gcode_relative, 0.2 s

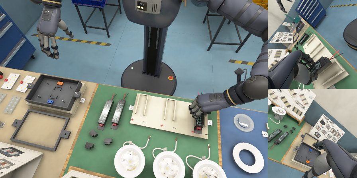R 473 -239 267, 0 0 -100, 100 0 0, 96, tips 15 -12 123, 21 106 124, 4 106 125, -13 107 122, -28 104 102. L 493 347 81, 20 2 -98, -11 99 0, 26, tips 15 -27 124, 21 -68 125, 4 -68 125, -13 -64 122, -28 -64 109. Camera 805 193 698, -46 -20 -86, -34 94 -4

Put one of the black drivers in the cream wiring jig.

T2 G91 G1 X-4.1 Y16.0 Z-14.1 A0.0 B0.0 C0.4 S11.4
